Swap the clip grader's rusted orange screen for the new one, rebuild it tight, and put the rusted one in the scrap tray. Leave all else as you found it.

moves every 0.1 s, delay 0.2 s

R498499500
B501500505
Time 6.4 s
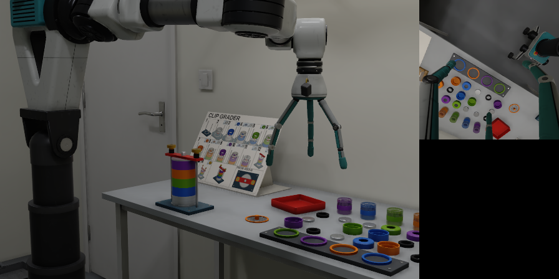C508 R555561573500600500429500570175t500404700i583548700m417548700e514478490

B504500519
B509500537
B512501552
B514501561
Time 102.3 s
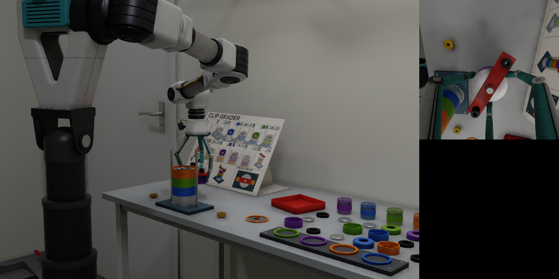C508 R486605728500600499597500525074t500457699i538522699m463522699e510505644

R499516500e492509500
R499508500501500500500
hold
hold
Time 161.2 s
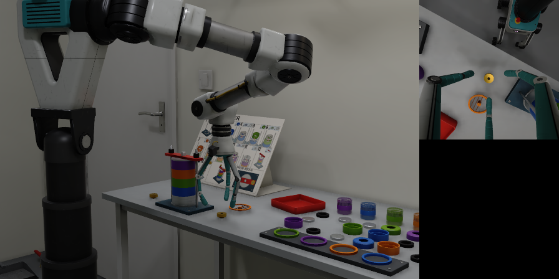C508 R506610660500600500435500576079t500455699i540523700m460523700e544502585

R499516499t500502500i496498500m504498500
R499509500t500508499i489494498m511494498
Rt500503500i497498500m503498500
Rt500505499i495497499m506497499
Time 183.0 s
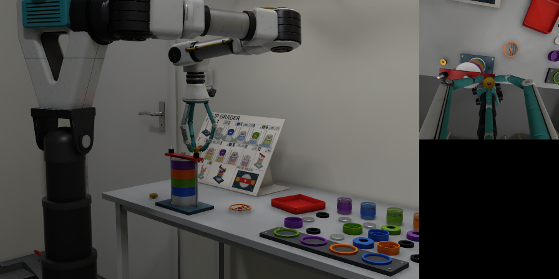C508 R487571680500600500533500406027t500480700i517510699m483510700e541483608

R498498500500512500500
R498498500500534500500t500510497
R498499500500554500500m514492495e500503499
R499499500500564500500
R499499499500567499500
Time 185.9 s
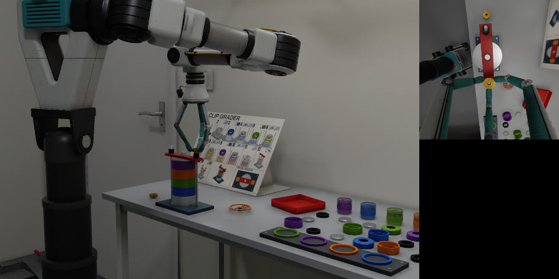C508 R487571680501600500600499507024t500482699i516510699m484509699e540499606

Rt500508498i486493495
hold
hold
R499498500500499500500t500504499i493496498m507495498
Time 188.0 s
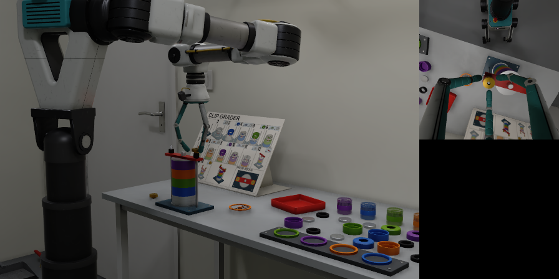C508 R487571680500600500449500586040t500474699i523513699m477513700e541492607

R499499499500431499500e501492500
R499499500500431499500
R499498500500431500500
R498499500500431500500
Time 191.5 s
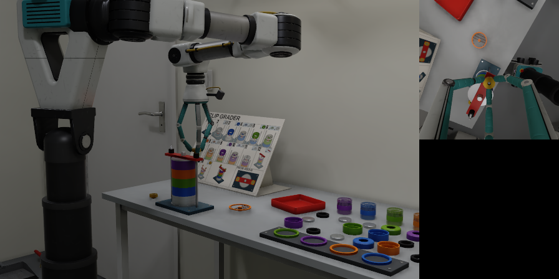C508 R487571680500600500417500444025t500482699i516509699m484509699e541487607

R498499500500569500500m510493496
R498499500500569500500t500511497i487493496
R498499500501569500500
R498499500501569500500i486493495m510492496e500506497
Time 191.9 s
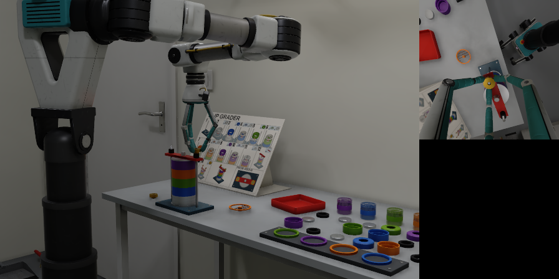C508 R487571680500600500403500522025t500482699i517509699m484509699e541489607

R498499500501569500500
R498499500500569500500t500512496m511492496
R498499500500569500500
R498499500500569500500e500506497
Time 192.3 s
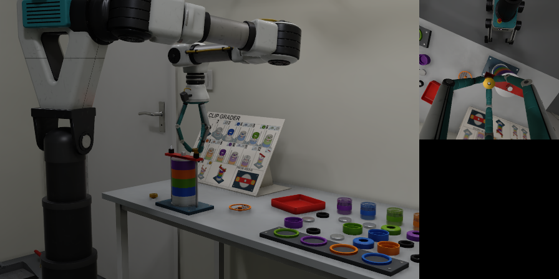C508 R487571680500600500449500586024t500482699i516509699m484509699e541492607

R498499500501569500500
R498499500501568500500t500508498i491495497m508494497
R499499500501568500500i490495497
R499499500500569500500t500510497i489494496m510493496
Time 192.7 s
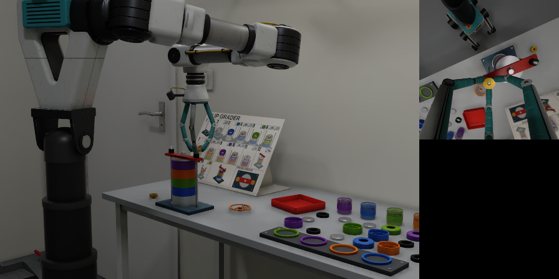C508 R487572680500600500528500596024t500482699i516509699m483509699e541494606

R499499500500569500500t500509497i490494497m509494497e499507497
R499499500500569500500i491495497m508494497
R499499500500569499500t500508498
R498499500500557499500
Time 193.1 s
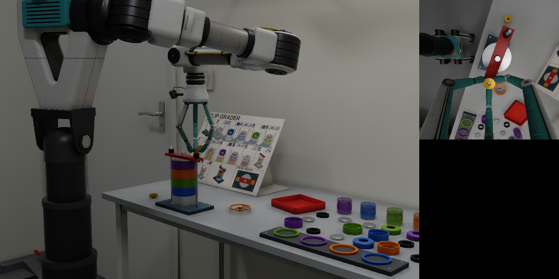C508 R486572680500600500589500546025t500482699i516509699m483509699e540498606

R498499500500535500500
hold
R499498499500504500500
hold
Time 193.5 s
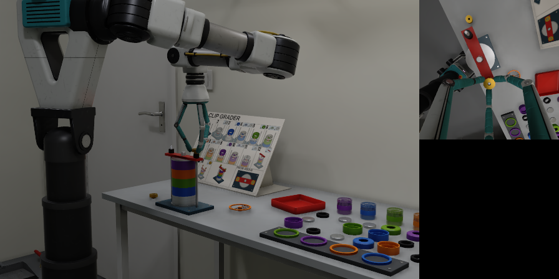C508 R486572680500600500598500480025t500482699i516510699m483509699e539500606

hold
R499499499500499500500t500506498i493495498m506495498
R499499499500494500500t500502499i498498499m502498499
R499499499500476500500t500499500i501500500m499500500e503493498
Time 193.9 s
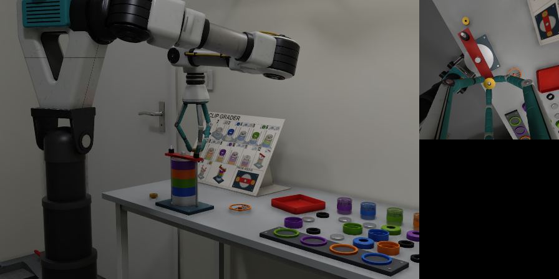C508 R486572680500600500597500476025t500482699i516509699m483509699e539500605

R498499500500457500500t500499500i501501500m499501500
R498499500500441500500t500499500i502501500m499502500
R498499500500435500500t500498500i502501500m498502500
R499499499500432500500t500494500i505503500m496503500e502490500
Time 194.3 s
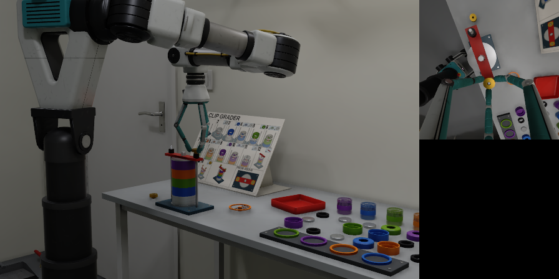C508 R487572680500600500600500499028t500480699i518510700m481509699e540499606

R499499499500432500500i504502500
R499498500500431500500
R498499499500431500500
R498499499500431500500
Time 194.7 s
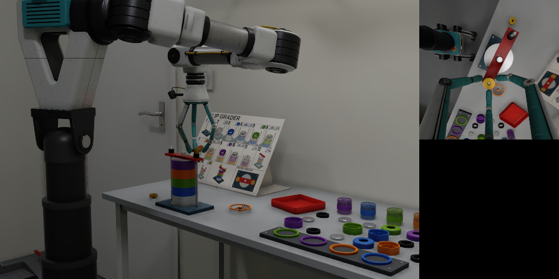C508 R487572680500600500572500570038t500475699i522513700m478513699e540496606

R498499499500431500500e502489500
R499499500500431500500
R499498500500431499500
R499499500500432499500
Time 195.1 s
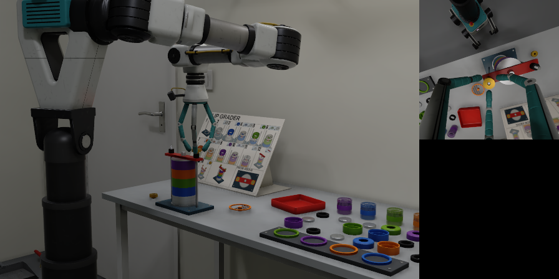C508 R486572680500600500498500600040t500474699i523513700m477513699e541494606

R498499499499432500500
R498499500499431500500
R498499500499431500500e501491501
R498499500500431500500
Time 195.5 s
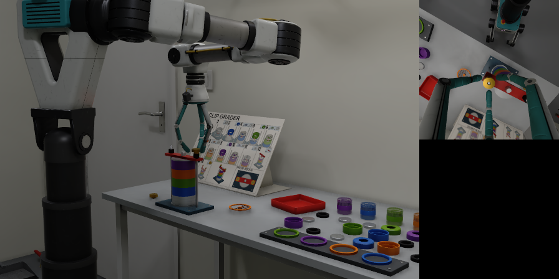C508 R487572680500600500426500567040t500474699i523513700m477513699e541491607

R499499499500431500500
R499498499500431500500
R499498499500431500500e501493499
R498499500500432500500
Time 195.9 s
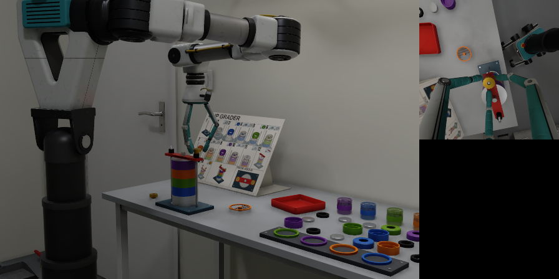C508 R486572680500600500400500492040t500474699i523513700m477513699e541488607

R498499500500432500500
R498499500500431500500e501492500
R499499499500431500500
R499499499500431500500
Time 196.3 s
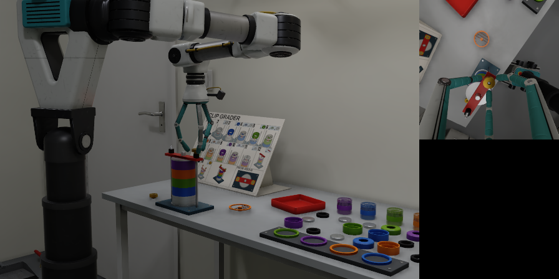C508 R486571680500600500437500422040t500474699i523513700m477513699e541486608

R499498499500435500500
R498499499500454500500
hold
R498499500500492500500
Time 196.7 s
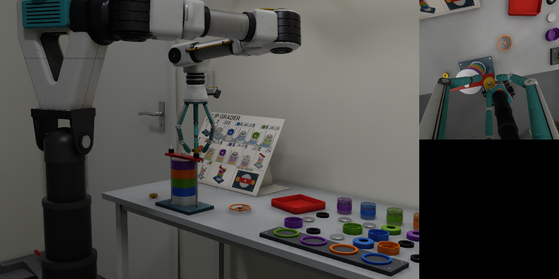C508 R487571680500600500503500400040t500474699i523513700m477513699e541484608

hold
hold
hold
Rt500505500i495497500m505498500
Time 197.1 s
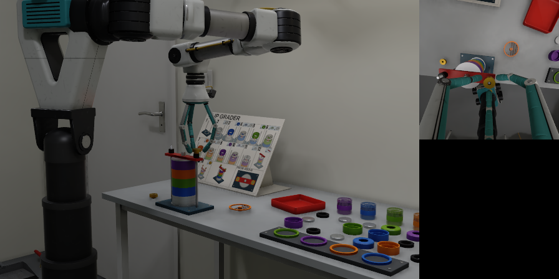C508 R486572680500600500533500406040t500474699i523513700m477513699e541484608

Rt500511500i491495500m509495500
Rt500503499i495497499m504498499
Rt500507498i490494497m509495497
Ri490494496m508495497
hold
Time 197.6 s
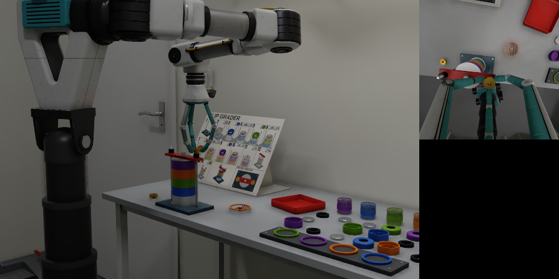C508 R486571680500600500533500406027t500481699i518510700m483510699e541484608

R498499500500512499500e502498497
R498499500500534499500m508496498
R498499500501554500500
R499499500501564500500i490496497m507495498
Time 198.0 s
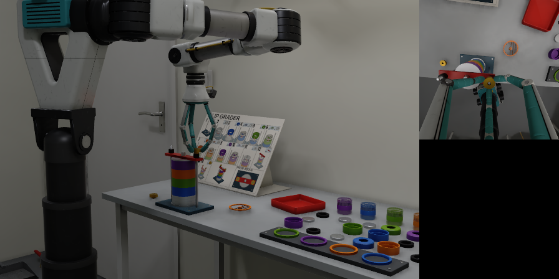C508 R487572680500600500526500404025t500481699i517509699m484510699e541483608

R499499499501568500500e501504496
R499499499500568500500
R499499500500569500500
R499499500500569500500
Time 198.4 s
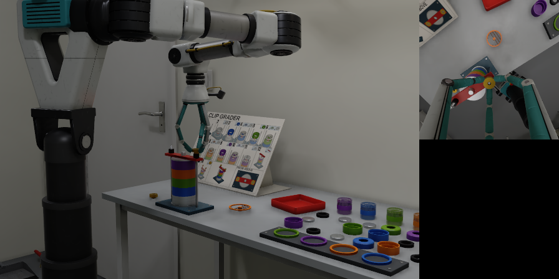C508 R487572680500600500464500407025t500481699i517509699m484510699e541485608

R498499499500569500500
R498499499500569500500e501506496
R498499499500569500500
R498499499500569500500i490497497
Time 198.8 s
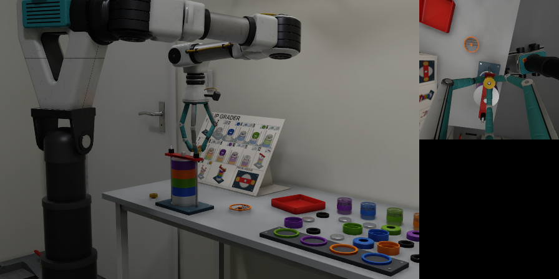C508 R487572680500600500404500472025t500481699i517509699m484510699e541487607

R498499499500569500500
R498499500500569500500
R498499500500569500500e500506497
R498499500500569500500
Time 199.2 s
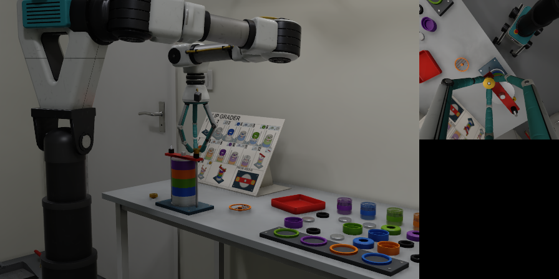C508 R487572680500600500414500551025t500481699i517509699m484509699e541490607

R498499500500569500500
R498499500501569500500
R498499500501568499500e500507497
R498499500501568499500t500507498i490496497m509494497
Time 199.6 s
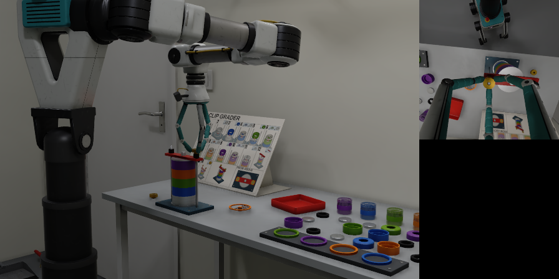C508 R487572680500600500478500598025t500481699i516509699m484509699e541492607

R498499500500569500500t500506498i491497497m507495497
R498499500500569500500
R499499500500569500500t500507498i490496497m510494497e500507496
R498499500501569500500t500506499i492497498m508495498
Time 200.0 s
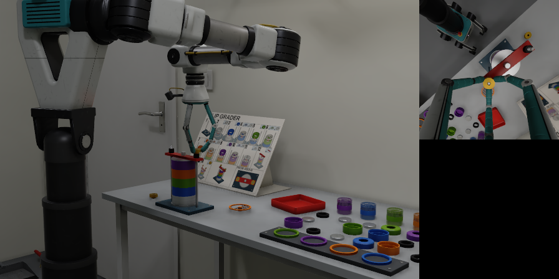C508 R487572680501600500546500589025t500481699i516509699m483509699e540495606

R499499500501569500500
R498499499501569500500m509495497e500508495
R499499500500557500500
R499499500500535500500
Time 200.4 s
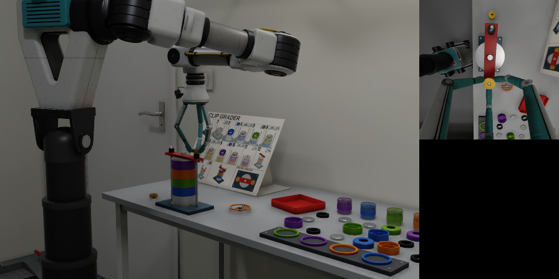C508 R486572680500600500599500517025t500482699i516510699m483509699e540498606

hold
hold
hold
hold
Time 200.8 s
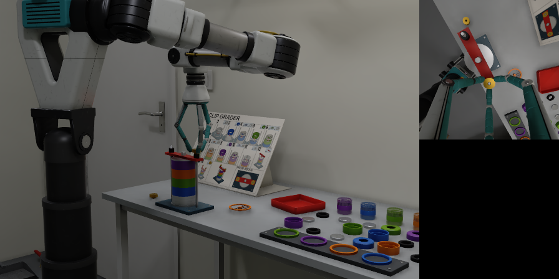C508 R487572680500600500597500476025t500482699i516510699m484510699e540500605

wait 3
R498499500500499499500t500503499i496498499m504497499
R498499500500498499500t500501500i500500501m500500501
R498499500500497500500t500499500i501501500m499501500
R499498499t500498500i501501500m499501500
R499492499500500500500t500497500i502501499m499501499
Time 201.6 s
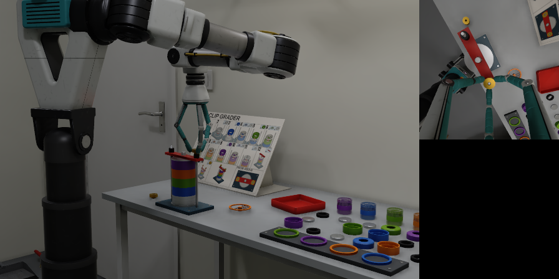C508 R486572680500600500597500478026t500481699i517510700m483510699e539500606

R499483499500503500500t500497500i503501500m498501500
R497472501t500493500i506503500m495503500
R495466503500501500500m495503500
R485470515500492500500m496502500
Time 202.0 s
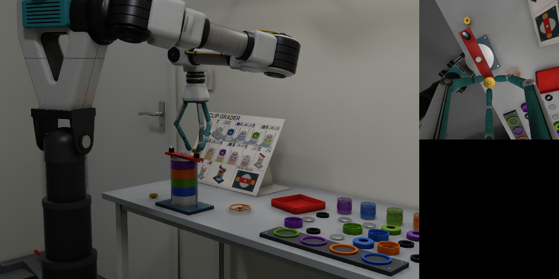C508 R487570680500600500598500478031t500478699i519512699m481511699e540499605

R473480527500483499500
R461490542500474499500i501500500e476494550
R453496550500469499500
R449498554500467500500
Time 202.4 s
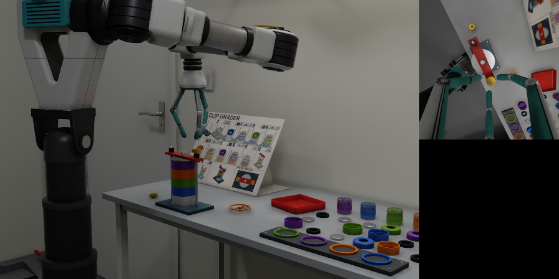C508 R483560684500600500599500485043t500472699i524514700m476514699e538495612

R448501553500466500500
R451509552500463500500
R454521548501460500500
R462539540501460500500e462511532
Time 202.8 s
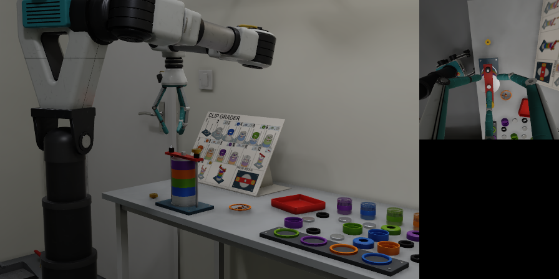C508 R467560702500600499598500522043t500472699i525514700m476514699e525494632

R470553530501461500500
R479563521501463500500
R485568514501464501500
R489567510501466501500
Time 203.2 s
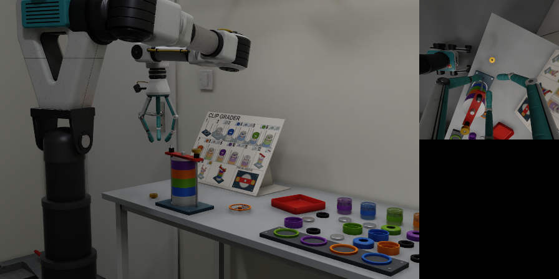C508 R454568715501600499581500559043t500472699i525514700m476514699e511497646

R491563508501469500500
R493554506501477500500e481520505
R494544504501485500500
R497532502
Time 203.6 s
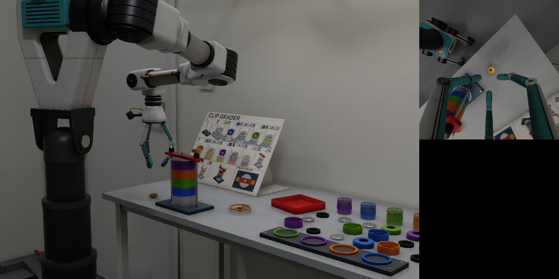C508 R449594721500600499546501589043t500472699i525514700m476514699e503507648

R498523500501497500500
R499512500
hold
hold
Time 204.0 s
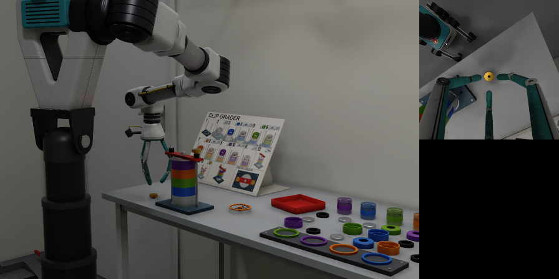C508 R448607722500600500533500594043t500472699i525514700m476514699e498512649

R499499499
hold
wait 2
R498504498
R498510497
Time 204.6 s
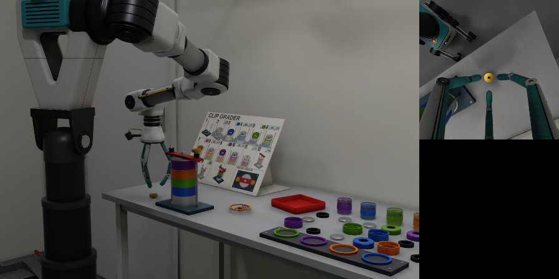C508 R448609722500600500533500594043t500472699i525514700m476514699e498513648

R498517497
R498521499
R498520500
R498516500
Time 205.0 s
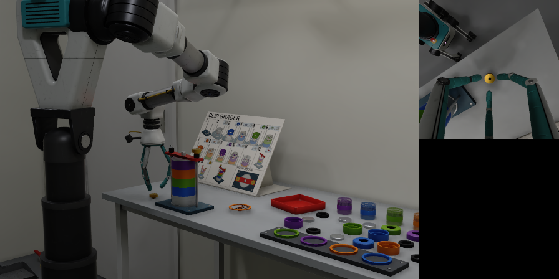C508 R448612722500600500533500594043t500472699i525514700m476514699e497515648

R499509500
R499504499
hold
hold
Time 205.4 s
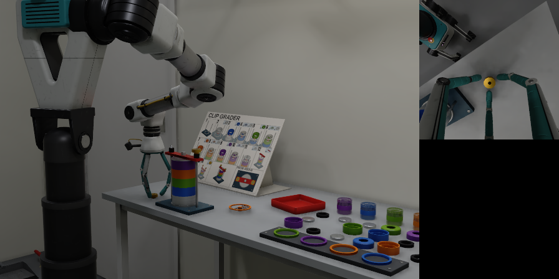C508 R448618722500600500533500594043t500472699i525514700m476514699e495518648

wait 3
Rt500504500i495497500m504497500
Rt500510500i490494500m509495500
Rt500511501i490494500m510494501
Rt500502500i496498499m503498500
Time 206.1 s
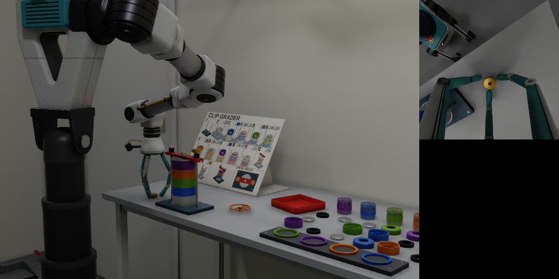C508 R448618722500600500533500594038t500475699i522512700m478512699e495518647

Rt500503498i492496497m507496497
Rt500508496i487493494m513493494
R499494500
R499486500499500500500
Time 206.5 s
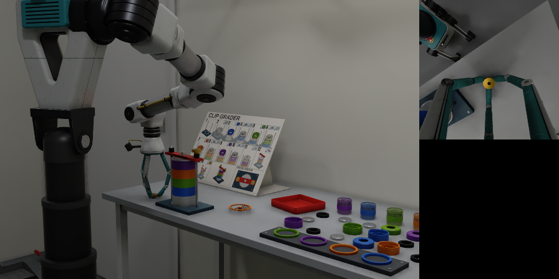C508 R448618722500600500533500594027t500480699i517509699m482509700e495518647

R499471500t500507498i488494496e508484504
R499455500
R499438500
R498428500
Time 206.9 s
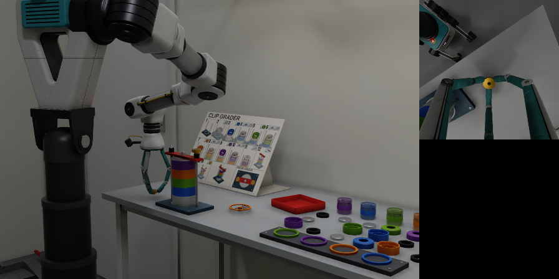C508 R448613722500600499533500594024t500482698i516508699m483509699e496516648

R499422499e516462505
R498419500e513459506
R500422498500498500500e513460504
R503429495500495500500e513465501
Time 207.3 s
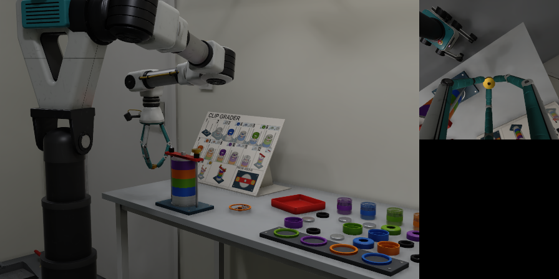C508 R447589722500600500533500594024t500482698i516508699m483509699e502506649

R505444492499482500500e513470498
R507463491499462499500e511478497
R506479491499445500500e510484496
R506488491499437500500e510487495
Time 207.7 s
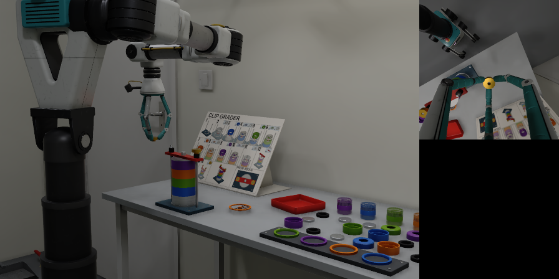C508 R449566720500600500522500598024t500482698i516508699m483509699e507493649

R507492490499435500500
R508494490499434500500
R508496489499433500500
R509497488500433500500
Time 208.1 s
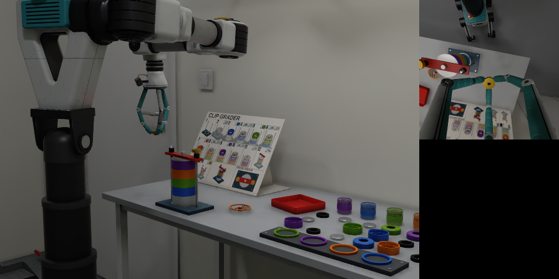C508 R451562718500600500460500592024t500482698i516508699m483509699e511488648

R509498488500433500500e513493490
R509498488500434500500
R509498488499434500500
R508499488499434500500
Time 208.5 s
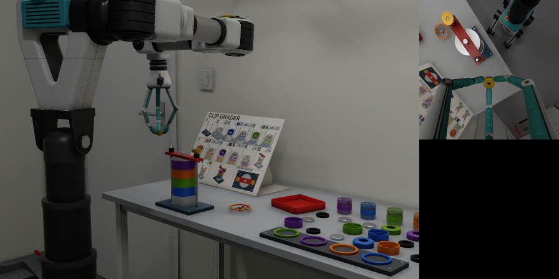C508 R455561713500600500404500526024t500481698i516509699m484509699e515486645

R509499488499433500500e512495489
R509499487500433500500e512494489
R510499487500433500500e513495487
R509499487500434500500e512496488
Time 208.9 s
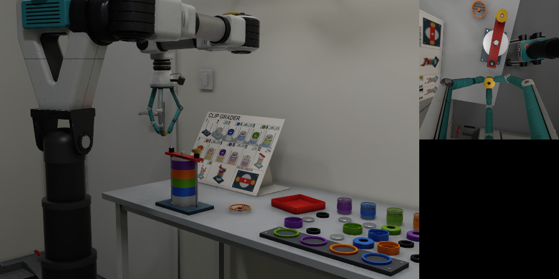C508 R459561709500600499413500450024t500481698i516509699m484509699e519484641

R508499489499434500500e510496490
R506499490499433500500e509495491
R506501491499438500500
R507505491500448500500
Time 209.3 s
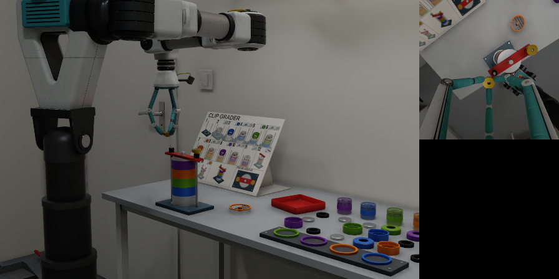C508 R462561705500600499474500403024t500481698i516509699m484509699e523482638

R506510492500463500500m510493496
R504513494
R501512496500492500500
hold
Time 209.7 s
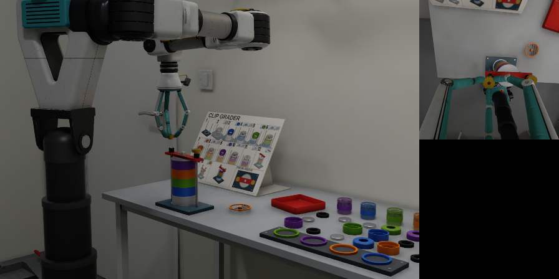C508 R465564703501600500531499405024t500481698i516509699m483509699e525482635

R498502500
hold
hold
hold
Ri489492496m511494496
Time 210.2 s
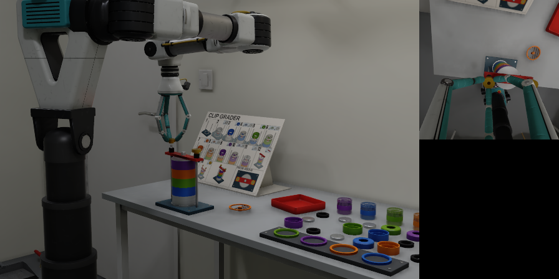C508 R465566702500600500535500406025t500481698i516509699m483509699e525484634

hold
hold
hold
R499502499
R499505499
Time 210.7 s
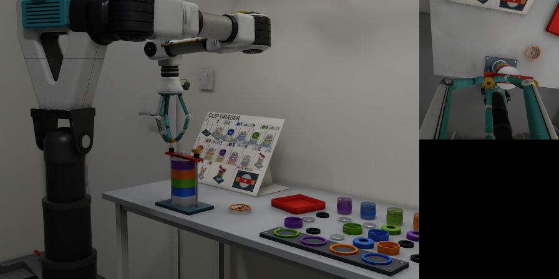C508 R465566702500600500534500406024t500481698i516508699m484509699e525484634

R499508498
R499508499
R498508499
R498507499
